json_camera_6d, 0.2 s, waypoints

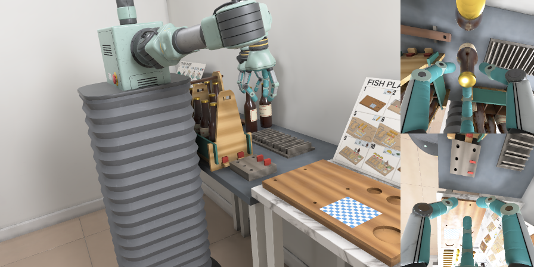R 203 -121 1065, 16 91 37, 98 -19 4, 38, tips 0 -27 147, 23 13 146, -23 14 147. L 233 -213 1579, 11 94 31, 91 4 -42, 47, tips 0 32 146, 28 -16 146, -27 -16 147. Base. Camera 538, -11 -94 -31
{"right": {"position": [0.203, -0.121, 1.065], "rotation": [-0.111, -0.356, 0.928, 0.980, -0.193, 0.043], "gripper": 0.038, "thumb": [0.000, -0.027, 0.147], "index": [0.023, 0.013, 0.146], "middle": [-0.023, 0.014, 0.147]}, "left": {"position": [0.233, -0.213, 1.579], "rotation": [0.408, -0.331, 0.851, 0.906, 0.035, -0.421], "gripper": 0.047, "thumb": [0.000, 0.032, 0.146], "index": [0.028, -0.016, 0.146], "middle": [-0.027, -0.016, 0.147]}, "base": [0.000, 0.000, 0.000]}

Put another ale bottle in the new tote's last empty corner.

{"right": {"position": [0.203, -0.121, 1.065], "rotation": [-0.111, -0.355, 0.928, 0.980, -0.194, 0.043], "gripper": 0.038, "thumb": [0.000, -0.027, 0.147], "index": [0.023, 0.014, 0.146], "middle": [-0.023, 0.013, 0.147]}, "left": {"position": [0.233, -0.212, 1.579], "rotation": [0.407, -0.338, 0.849, 0.907, 0.034, -0.421], "gripper": 0.048, "thumb": [0.000, 0.032, 0.147], "index": [0.028, -0.016, 0.147], "middle": [-0.027, -0.016, 0.147]}, "base": [0.000, 0.000, 0.000]}
